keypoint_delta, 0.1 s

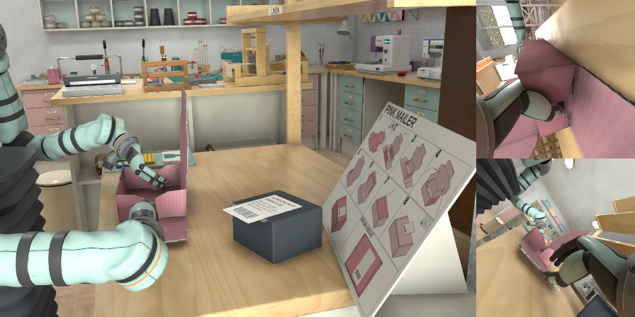R -164 329 740, 3 70 71, -11 -71 70, 22, tips 13 22 104, 18 56 105, 3 57 105. L -198 343 1075, 75 66 9, -18 7 98, 0, tips 13 -35 104, 18 -45 105, 4 -43 106. Base. Camera 1142, -1 26 97, 100 3 0

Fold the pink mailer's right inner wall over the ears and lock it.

R498510508501503496500497502t500500500m500501500 L500503499500501500500501500t506472484i498522487m501512493 B500500500
